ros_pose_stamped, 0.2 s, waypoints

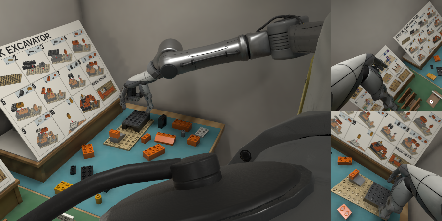R 742 -351 68, -2 12 -99, 96 28 2, 48, tips 12 7 131, 16 96 134, 7 47 80, -11 43 71. L 607 184 370, 0 0 -100, -100 0 0, 104, tips 9 10 133, 25 -112 135, 6 -113 135, -11 -113 131. Base. Camera 87 282 581, 55 -67 -50, -77 -63 0
right_pose: {position: {x: 0.7424, y: -0.3511, z: 0.0684}, orientation: {x: -0.600, y: -0.798, z: -0.041, w: 0.041}}
right_gripper: {position: 0.0480}
right_thumb: {thumb_x: 0.0118, thumb_y: 0.0074, thumb_z: 0.1313}
right_index: {index_x: 0.0158, index_y: 0.0961, index_z: 0.1337}
right_middle: {middle_x: 0.0070, middle_y: 0.0470, middle_z: 0.0803}
right_ring: {ring_x: -0.0110, ring_y: 0.0435, ring_z: 0.0706}
left_pose: {position: {x: 0.6072, y: 0.1844, z: 0.3703}, orientation: {x: 0.707, y: -0.707, z: -0.001, w: 0.000}}
left_gripper: {position: 0.1037}
left_thumb: {thumb_x: 0.0088, thumb_y: 0.0099, thumb_z: 0.1331}
left_index: {index_x: 0.0249, index_y: -0.1125, index_z: 0.1348}
left_middle: {middle_x: 0.0065, middle_y: -0.1126, middle_z: 0.1353}
left_ring: {ring_x: -0.0114, ring_y: -0.1133, ring_z: 0.1313}
base: {forward: 0.0000, left: 0.0000, turn_left: 0.000}

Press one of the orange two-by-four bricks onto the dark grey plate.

right_pose: {position: {x: 0.7423, y: -0.3512, z: 0.0678}, orientation: {x: -0.600, y: -0.798, z: -0.041, w: 0.042}}
right_gripper: {position: 0.0695}
right_thumb: {thumb_x: 0.0088, thumb_y: -0.0096, thumb_z: 0.1333}
right_index: {index_x: 0.0168, index_y: 0.1091, index_z: 0.1357}
right_middle: {middle_x: 0.0070, middle_y: 0.0470, middle_z: 0.0804}
right_ring: {ring_x: -0.0111, ring_y: 0.0435, ring_z: 0.0707}
left_pose: {position: {x: 0.6073, y: 0.1845, z: 0.3700}, orientation: {x: 0.707, y: -0.707, z: 0.000, w: 0.000}}
base: {forward: 0.0000, left: 0.0000, turn_left: 0.001}
